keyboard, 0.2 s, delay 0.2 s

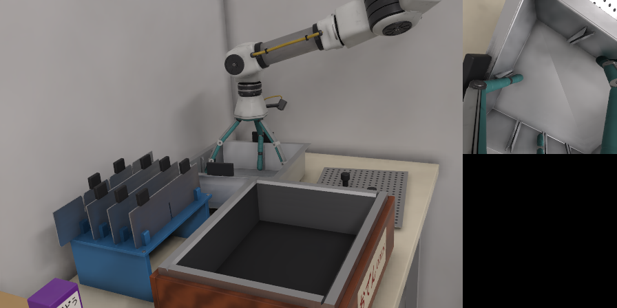R 12 536 1247, -2 100 -8, -33 -9 -94, 175, tips 0 -47 200, 107 63 186, -106 62 186. Base. Camera 1325, -3 36 93, 100 9 0

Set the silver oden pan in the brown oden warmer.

> x1 thumb 0 -7 0 index 3 1 -2 middle 1 -1 1
